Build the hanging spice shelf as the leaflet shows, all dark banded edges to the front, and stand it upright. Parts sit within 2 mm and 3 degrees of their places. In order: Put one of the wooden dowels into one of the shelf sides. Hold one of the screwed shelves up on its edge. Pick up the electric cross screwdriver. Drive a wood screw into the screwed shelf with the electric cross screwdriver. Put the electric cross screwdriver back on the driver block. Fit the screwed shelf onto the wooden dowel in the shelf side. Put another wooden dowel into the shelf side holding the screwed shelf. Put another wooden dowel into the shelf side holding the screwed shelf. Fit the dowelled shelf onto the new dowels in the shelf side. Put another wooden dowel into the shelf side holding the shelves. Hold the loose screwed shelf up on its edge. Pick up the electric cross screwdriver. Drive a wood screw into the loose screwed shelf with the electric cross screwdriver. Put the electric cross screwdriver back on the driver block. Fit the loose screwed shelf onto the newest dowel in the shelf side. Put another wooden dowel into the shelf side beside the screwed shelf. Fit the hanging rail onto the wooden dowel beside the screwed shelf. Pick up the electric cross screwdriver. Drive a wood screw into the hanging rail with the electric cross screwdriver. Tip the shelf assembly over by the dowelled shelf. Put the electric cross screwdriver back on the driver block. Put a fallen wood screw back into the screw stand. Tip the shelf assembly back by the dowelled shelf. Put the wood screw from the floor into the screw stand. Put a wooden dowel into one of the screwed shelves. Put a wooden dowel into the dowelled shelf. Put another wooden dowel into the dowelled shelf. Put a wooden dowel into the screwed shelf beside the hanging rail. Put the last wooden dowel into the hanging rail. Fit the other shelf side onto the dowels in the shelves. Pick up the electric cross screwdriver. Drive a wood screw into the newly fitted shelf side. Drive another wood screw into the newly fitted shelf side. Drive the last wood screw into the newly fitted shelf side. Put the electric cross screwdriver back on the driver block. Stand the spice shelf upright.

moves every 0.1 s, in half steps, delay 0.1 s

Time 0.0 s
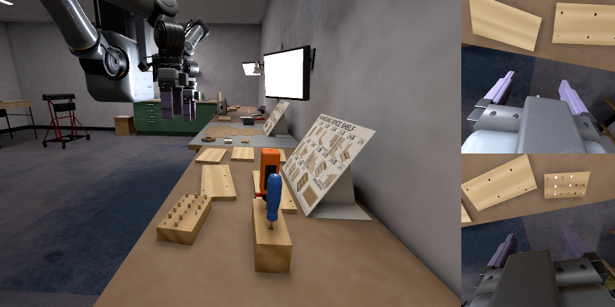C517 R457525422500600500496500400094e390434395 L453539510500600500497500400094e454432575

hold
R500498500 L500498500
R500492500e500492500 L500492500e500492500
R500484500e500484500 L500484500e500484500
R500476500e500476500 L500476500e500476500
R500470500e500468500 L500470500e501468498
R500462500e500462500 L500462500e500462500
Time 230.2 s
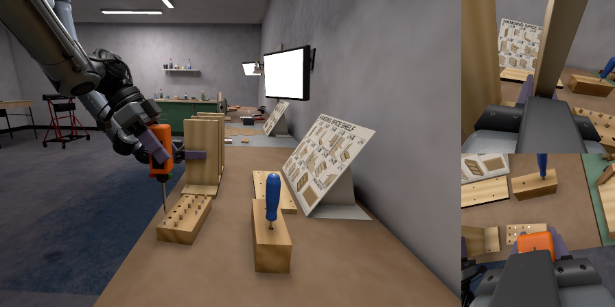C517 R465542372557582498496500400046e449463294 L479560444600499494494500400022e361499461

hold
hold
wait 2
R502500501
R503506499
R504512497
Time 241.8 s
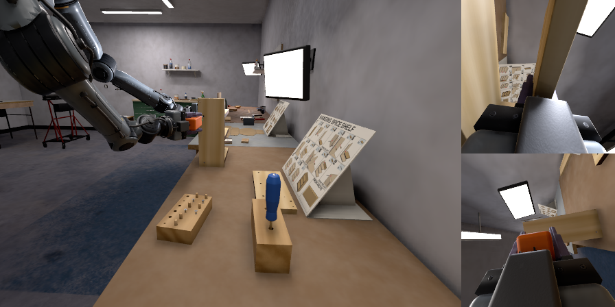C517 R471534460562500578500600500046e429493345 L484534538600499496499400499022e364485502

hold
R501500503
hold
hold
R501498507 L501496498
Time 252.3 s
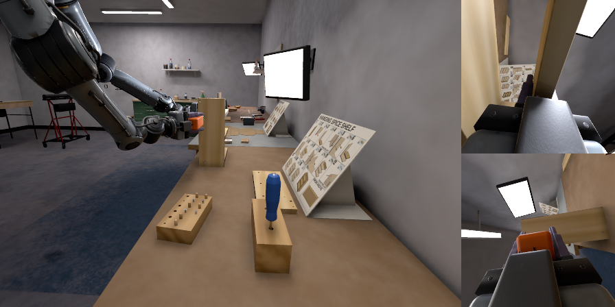C517 R471535468562498579502600501046e426492354 L484534538600500497500400499022e363485502

R502494528
hold
R502494529
hold
hold
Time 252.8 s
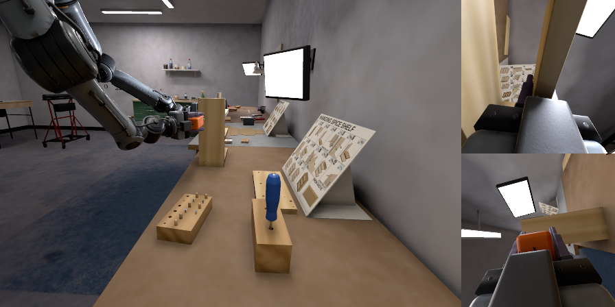C517 R471535468562498579503600501046e426492354 L484534538600500496500400499022e363485502

hold
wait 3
R502494529
hold
hold
hold
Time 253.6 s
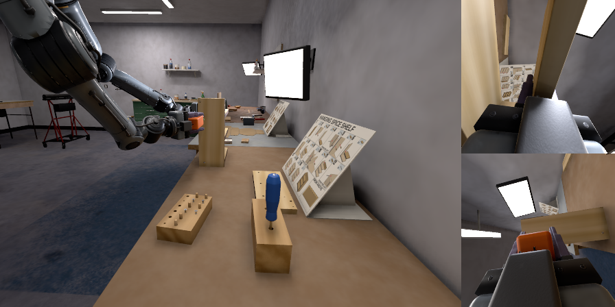C517 R471535469562498579502600501046e426492354 L483534539600500496500400499022e363485502

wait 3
R502494519 L503496479
R501496512 L503496484
R501496503 L504496491
R502496492 L503496495
R502496468 L505490485505500494500
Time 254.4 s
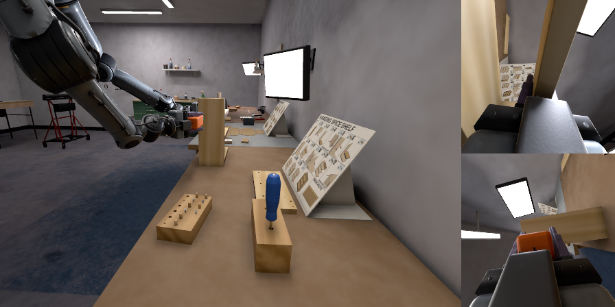C517 R471534468562500578500600500046e427492352 L484534538600500495500400499022e364485502

R505496443498500499500 L505482469511500494500
R515498430488500501500e537490425 L504476453519500493500
R530498430478500501500e553476419 L500472443523498493500
R544496434470500499500e556466423 L500472429530498492500e453512482
R547498438467498500500e554460428 L498474420535500492500
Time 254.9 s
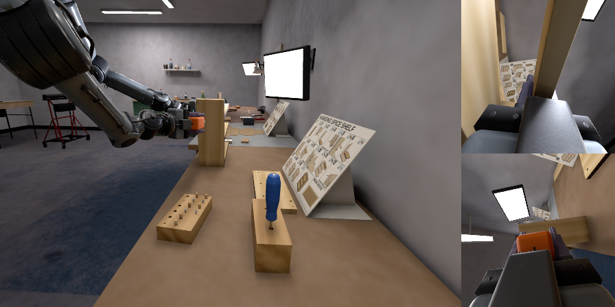C517 R476534450562513577499599484046e438488332 L484528525600500495499402479022e353488499

R549498443466498502500e550458435 L498478415535500492500
R550498441464500501500e545456442 L498484415535500492500
R548496441464500501500e541454446 L498490415535502492500
R549496439464500501500e537452449 L497496417535502492500
R550498440466500502500e533452454 L497502417535502492500
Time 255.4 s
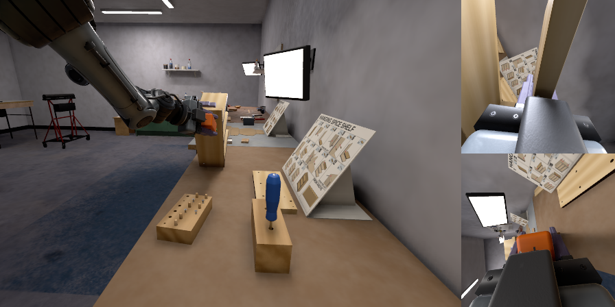C517 R489534434562539568498587452046e450476316 L482525502600500495497415448022e345490495

R548496441466500502500e530454459 L497506417534502494500
R548496441464500501500e526454464 L497512417534502494500
R548496441463498503500e523456469 L496518419534502494500
R549496439465500504500e522458473 L497524421534502494500
R549494437466500502500 L498528424534502494500
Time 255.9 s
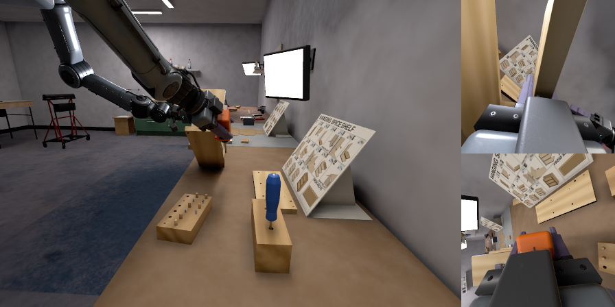C517 R502534416560561551497566425046e457463307 L481530479600499495495437422022e344493488

R549494439464500501500 L498534428534502494500
R549494439464500501500 L499538431534502494500
R549494439466500502500e517472497 L499542436533502496500
R549494437463500503500e518474504 L498546437533502496500
R549492437463500503500e517480510 L499550440533500496500
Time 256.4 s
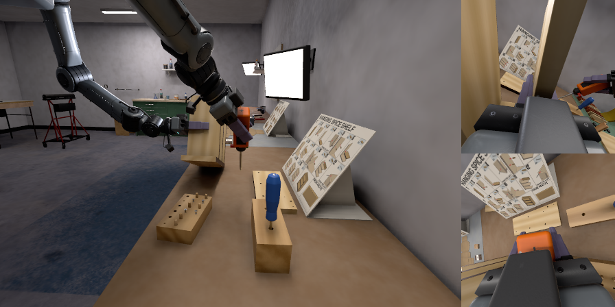C517 R515532399559576528497537407046e461456304 L480542459600498494493467406022e349497477

R547492438464500501500e516484514 L500554443533500496500
R549494439464500501500e516486518 L501558445532500497500
R548498441466500502500e516488523 L501558452529500498500
R542518449471500502500e512496526 L502546463525500498500
R531534462478500501500e508504526 L502534472518500500500
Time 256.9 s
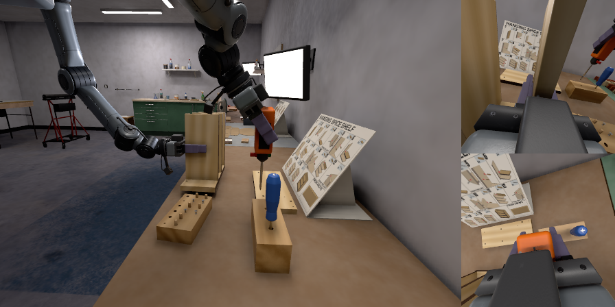C517 R528533382558582503497505400046e465452309 L479558445600497493493497400022e360499464

R514528480488500501500 L502516486509500500500
hold
hold
hold
hold
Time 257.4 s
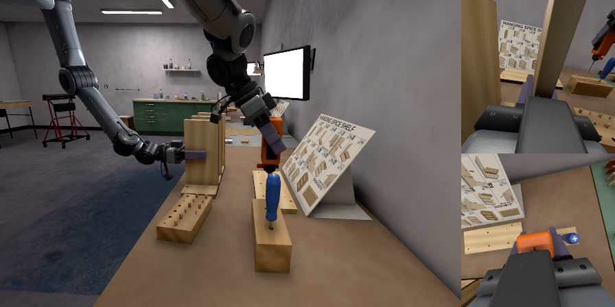C517 R529537379557582499497500400046e465453310 L479560444600497494494501400022e363499461

hold
hold
R502498501498500499500
hold
hold
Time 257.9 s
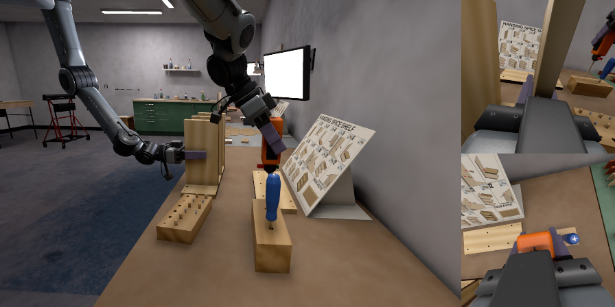C517 R530537380558582498497500400046e465453311 L479560444600497494494500400022e363499461

R501498498
L499504497501502503523
R500504500
R498510499
R498512499
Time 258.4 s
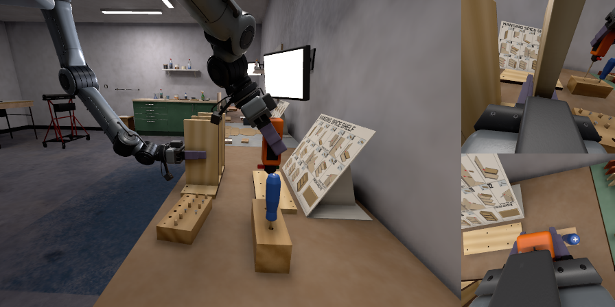C517 R530538379558582498497500400046e465453311 L479560444600496494494500400025e363499461

R501510498
R500510500
R500512500
R500514500
R500514500 L496500500
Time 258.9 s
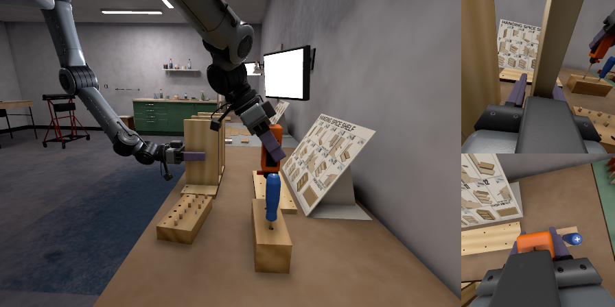C517 R529542379557582498497500400046e465455312 L479560443600498493493501400045e363499461

R500512500 L472502502
R500514500 L445502505
L429502506
L429502506
L429502504500500500500
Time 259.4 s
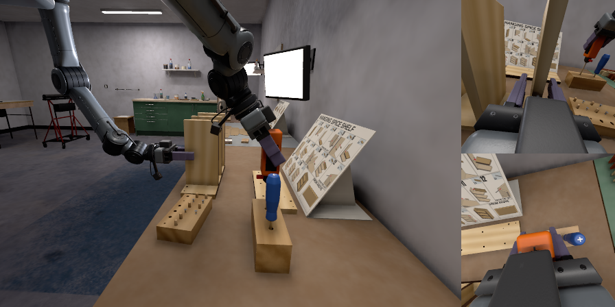C517 R529545379558582498497500400046e464456313 L465561445600498493493501400045e350499465

L439498502
L463498503
L488500501
hold
hold
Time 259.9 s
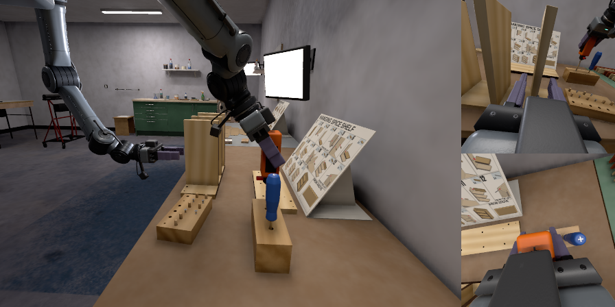C517 R529545379557582498497500400046e464456313 L456561445600498493493501400045e343498467

R500516500 L484482506513504506460
R500536500 L469464510525508512460
R500544500 L464460516531510514460
R500538500e500510518 L474460514531510514500
R503526499e502506514 L483456517531510514461
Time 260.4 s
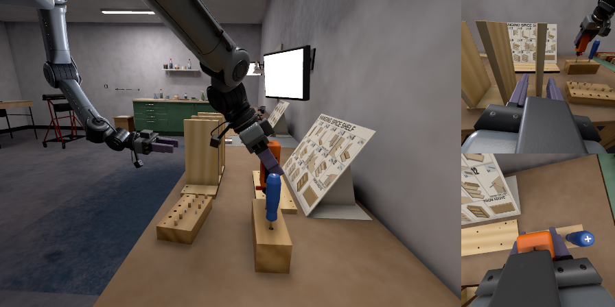C517 R529553379558582498497500400046e464458316 L450552448599511487485521403025e333492484

R502518501e500504509 L490458522529510514500
R500508500 L499460526530510512500
R500502500500500500524 L509458528530510512500
L517458530531510514500
L520458534531510514500e518462561
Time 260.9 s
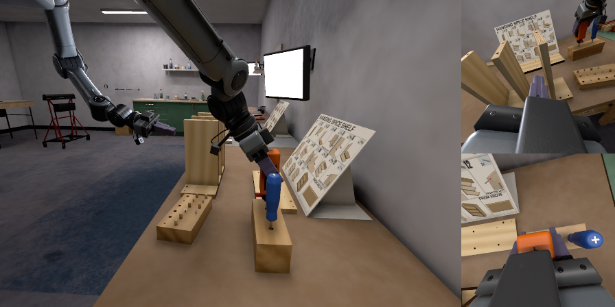C517 R529556379557582498497500400046e464459317 L450541455595528484472545415000e331482502

L521458534529510514500
L523458535529510514500
R501500498 L527458537531510514500
L531458541531510514500
R500500500 L540458543529510514500
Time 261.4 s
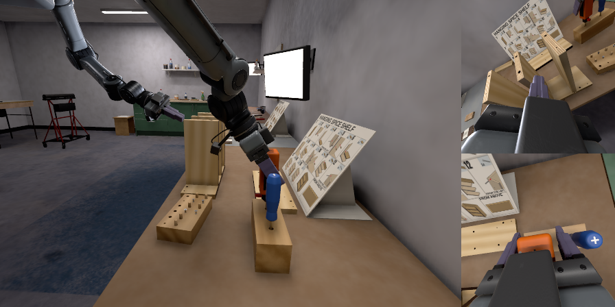C517 R530556379557582498497500400070e464459317 L457529465588545486458562434000e337471516

R496496500 L549460545529510514500
R479470501 L559460550531510514500
R462444500 L567458551531510514500
R453434500 L570460553529508514500
R446442506500502500460e495490473 L567464549525508512500
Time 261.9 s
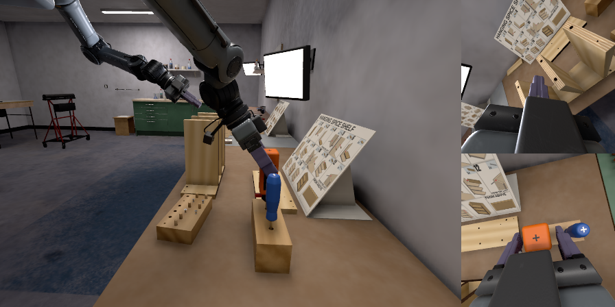C517 R523546379558582498497500400070e463457310 L473518479581559493444572458000e351465524

R437480521500504504460 L543476531514504507500
R429520539501506507460 L513492510505502504500
R421544547500508509460
R424548548500508509466
R429552548500508509500e483544551
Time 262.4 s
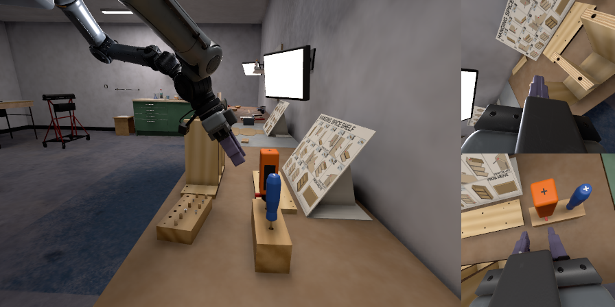C517 R503550389552585496491500400025e459466316 L479515483578562495440572465000e356464524

R427552547500508509500e482542553
R426550549502508510500e476542551
R427552547502508510500 L500500500
R433552544500508509500
R438554542501506507500e463538540
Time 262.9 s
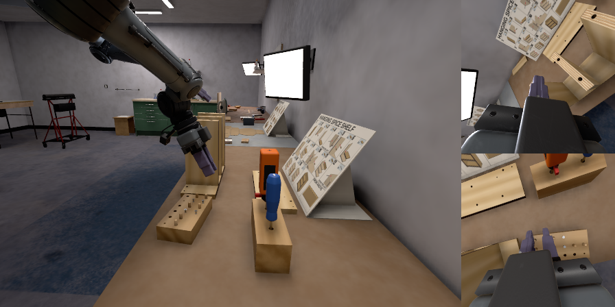C517 R484564402544589493484500401020e452477331 L479515483578562495441572465000e356465524

R452558531502504505500
R469556519500502504500
R489532508
R496510503
hold
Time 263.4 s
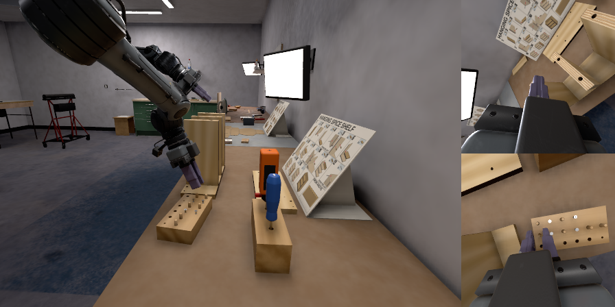C517 R477575407541591492481500402020e448481337 L479515483578562495441572465000e356464524

hold
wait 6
L499502497
hold
L500500500
hold
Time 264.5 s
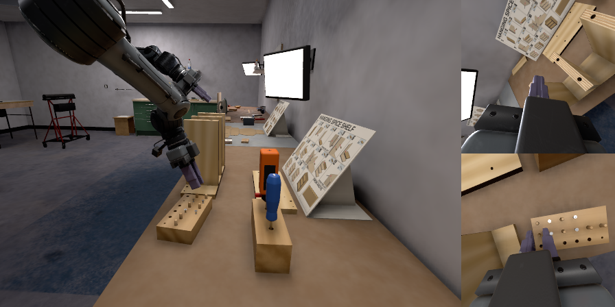C517 R477575407541591492482500402020e448481337 L478516482578562495441572465000e356465524

hold
Le491518487
L501500498e480538471
L499502497e477548460
Le477550454
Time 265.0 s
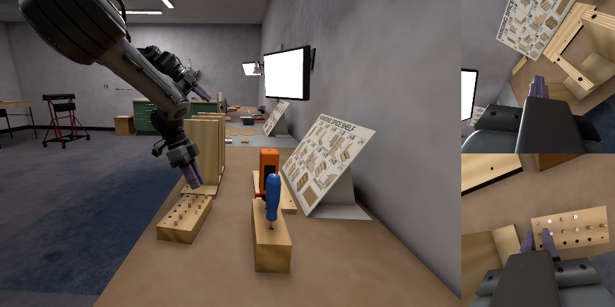C517 R477575407541591492482500402020e448481337 L479516482578562495441572465000e353471519

Le479550450
Le482552445
Le484552440
Le488550432
Le492548428
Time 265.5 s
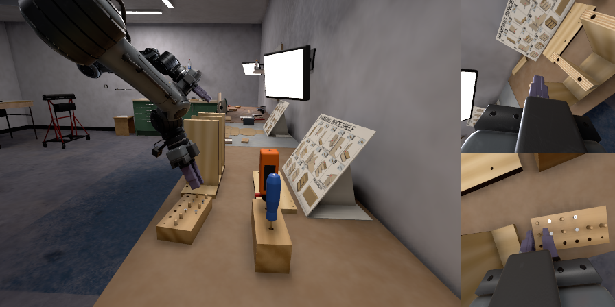C517 R477575407541591492482500402020e448481337 L479516482578562495441572465000e349485503

Le495544425
Le500542420
L500500500e504538416
Le509534414
Le511524425
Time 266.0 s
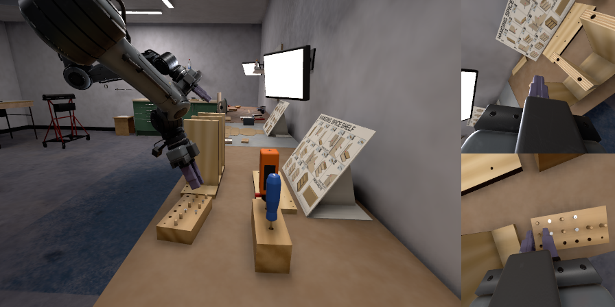C517 R477575407541591492482500402020e448481337 L478516483578562495441572465000e349496481

hold
hold
hold
L500500500
hold
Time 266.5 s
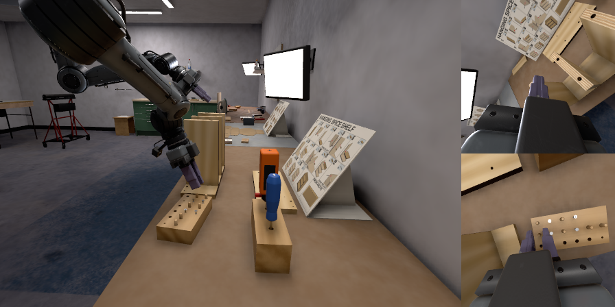C517 R477575407541591492482500402020e448481337 L478516483578562495441572465000e350497476

hold
Re485512491
Re473520483
Re473520483
R500500500e479514488
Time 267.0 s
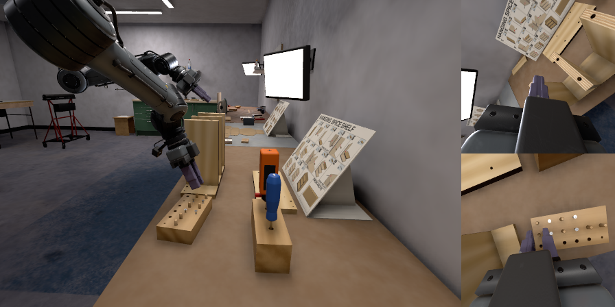C517 R476575407541591492482500402020e444484334 L478516483578562495441572465000e350497476

hold
hold
hold
R502520501500502500500
R502538501
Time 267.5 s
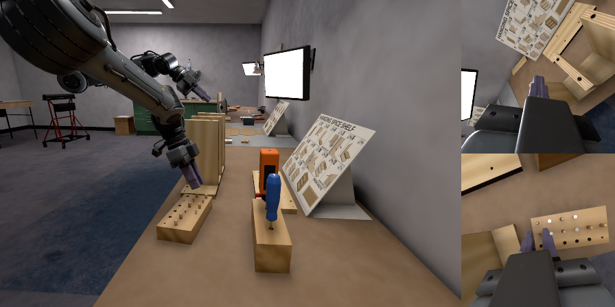C517 R477577407541591492481500402020e442485335 L479516483578562495441572465000e350497476

R499536502
R499526502
R500514500
hold
R500500500
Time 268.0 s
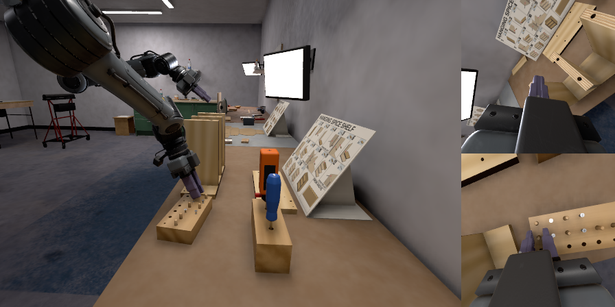C517 R477583407541591492481500402020e442485338 L478516483578562495441572465000e350497476

R500500500500500500480
hold
hold
hold
hold
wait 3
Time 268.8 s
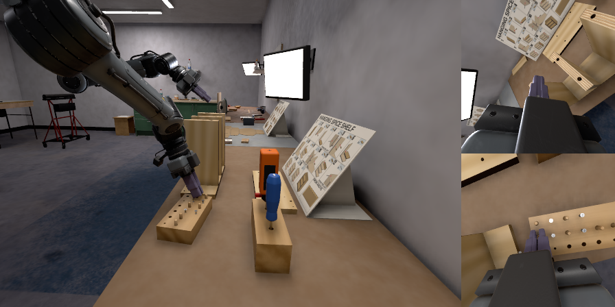C517 R477583407541591492481500402006e442485338 L478516483578562495441572465000e350497476

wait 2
R500480500
R499462502501498498500
R498464508500488500500
R495476515500476500500
R492488521500470500500
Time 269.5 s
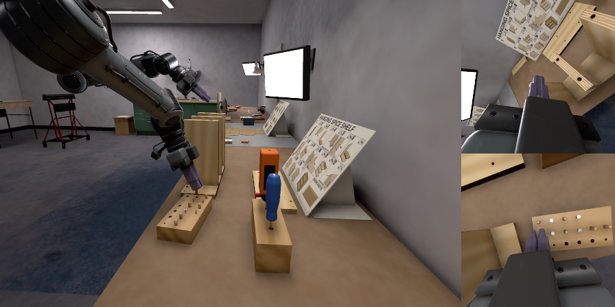C517 R476576410542591496490500400006e444484334 L478516483578562495441572465000e350497476

R492498521500466500500e528480502
R491500524500464500500
R493498523500464500500
R490500522500464500500
R492500523500464500500
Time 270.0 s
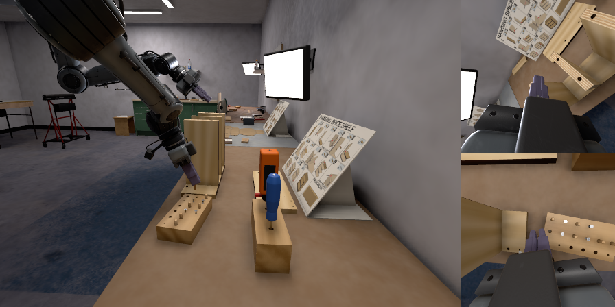C517 R474575416542590510524500403006e450479334 L478516483578562495441572465000e350497476

R491500524500464500500
R491500524500464500500e522480510
R489500524500466500500e522480510
R489498524500466500500e518482508
R487500523499464502500e515484509
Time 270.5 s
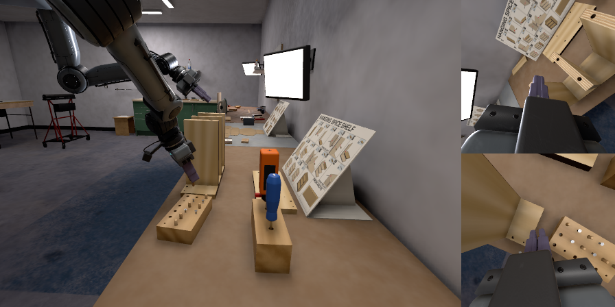C517 R471575422536590523555500416006e456474337 L478516483578562495441572465000e350497476

R489500524499464502500e515484509
R490500522500464500500e515484511
R490498522502464501500
R490498522502464501500
R488500521500466500500
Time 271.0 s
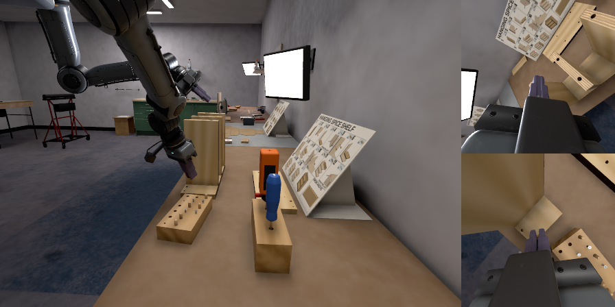C517 R468575428525590534580500440006e459470340 L479516483578562495441572465000e350497476

R490500522500466500500
R487500523500464500500
R487500523500464500500e513482524
R488500521500464500500
R491500520500464500500
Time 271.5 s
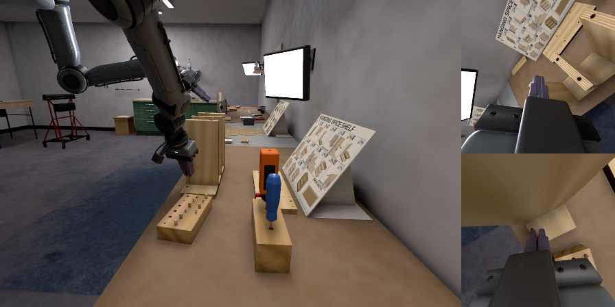C517 R465575435513590541596500470006e462466345 L478516483578562495441572465000e350498476

R487506518500466500500
R490524517500470500500
R491540514500478500500
R495530506500488500500
hold
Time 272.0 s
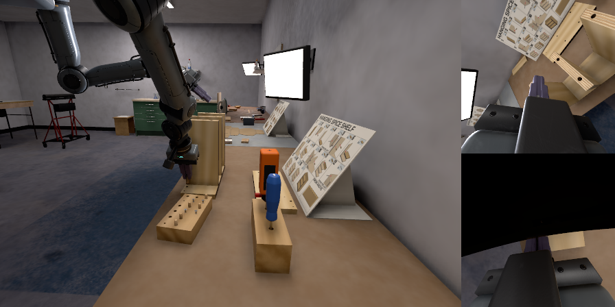C517 R462581439503590543600500494006e460468353 L478516483578562495441572465000e350497476

hold
hold
hold
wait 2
R496506503498498499500
R493512506497498501500
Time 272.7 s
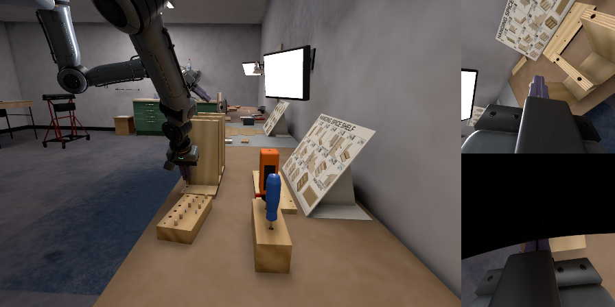C517 R462582439503591542600500495006e460468353 L479516482578562495441572465000e350497476

R493514506
R496512503
R500512500
R500512500
R500514500
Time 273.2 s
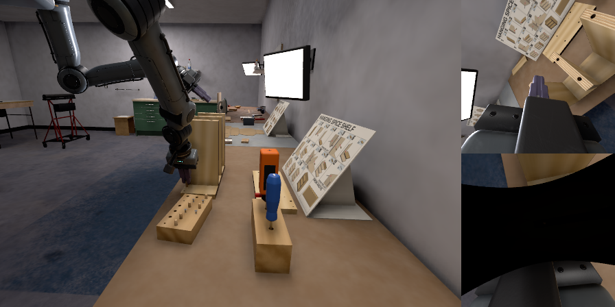C517 R461585439502591542600500495006e457470355 L479516483578562495441572465000e350497476

R499518502
R500522500
R500524500
hold
hold
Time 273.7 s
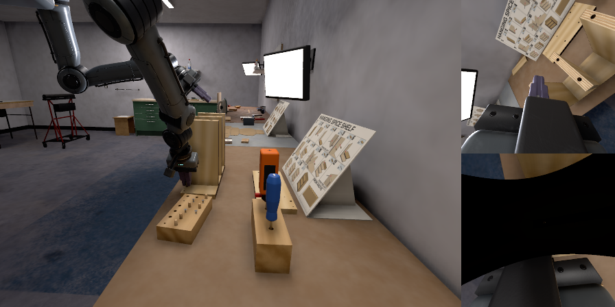C517 R461587439502591542600501495006e456471356 L479516482578562495441572465000e350497476

hold
R500508500 L466498488
R500502500500500500514e501494507 L431498477501500498500e430496476
R500500500e503494508 L418500473e414492471
Re500498504 L428498475e421488476
L456498486
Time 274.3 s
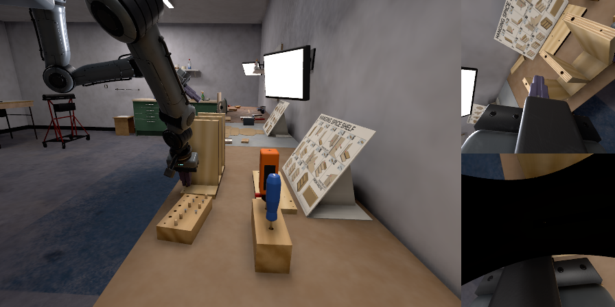C517 R461587439501591542600501495006e457470357 L465515478579561496441573465000e333496471

hold
hold
hold
L498502499
R500496500
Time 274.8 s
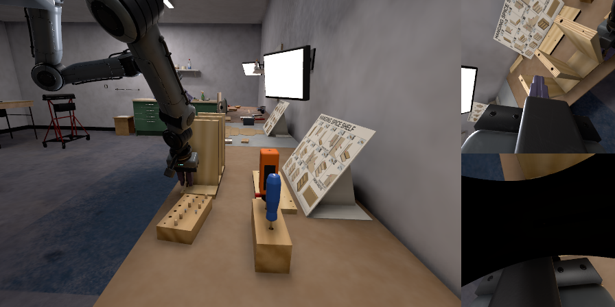C517 R461587439502591542600501495020e456470357 L461515477579561496441573465000e332495471

R503470499
R508444493502504501480
R522436477506516501500
R533442462511528501500
R541446455513534501500
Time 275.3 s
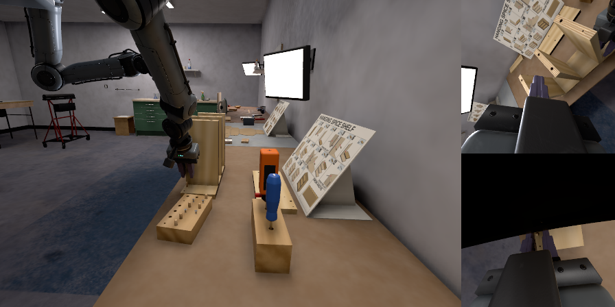C517 R465576436505589545599501487017e463464344 L461515477579561496441573465000e331495471

R544448454513534501500e515478416
R542448453514534502500e511478421
R543448451514536502500e503480422
R543450451513536501500
R544450452513534501500
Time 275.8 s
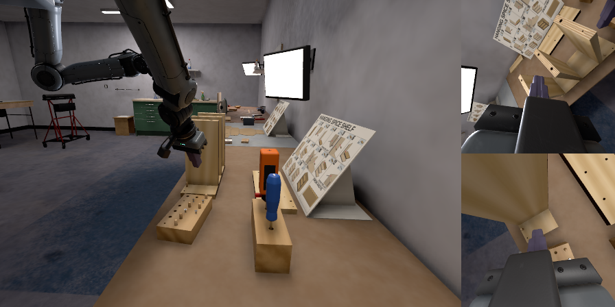C517 R476561423520584551589506455000e465459322 L461515477579561495441573465000e331495471

R544450452513534501500 L500500500
R543450451513534501500
R541450451515534501500e489478439
R543450451515536501500
R543448450513536501500
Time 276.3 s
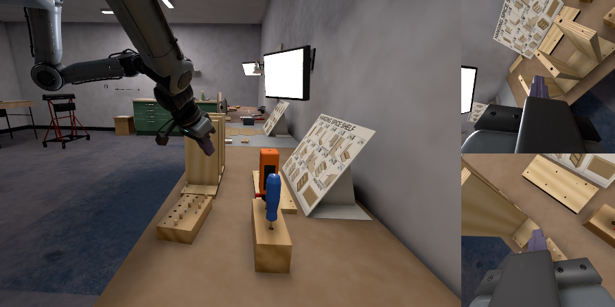C517 R488547409536577552570514430000e462453304 L461515477579561495441573465000e331495471

R543450451513534501500
R543450450513534500500
R543448450513534500500
R543448450513534501500e487474461
R540452452513532501500e490474469
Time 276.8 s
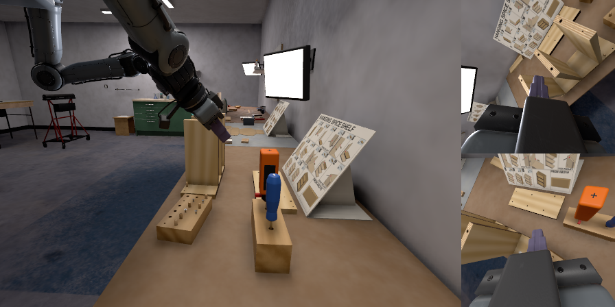C517 R500532395552572546543525413000e457447291 L461515476579561495441573465000e332495471

R524470472506520501500
hold
hold
R500502500
R500500500
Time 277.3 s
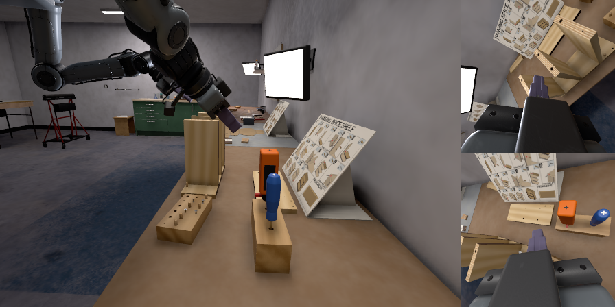C517 R504527390557570543532529410000e457445289 L461515477579561496441573465000e332495471

R500490500e498490499 L500490500e499488497
R500474500e498474499 L500472500e499472497
R500460500e500460500 L500458500e500460500
R500456500e500458500 L500456500e499458502
R500460500e500460500 L500462500e500458500
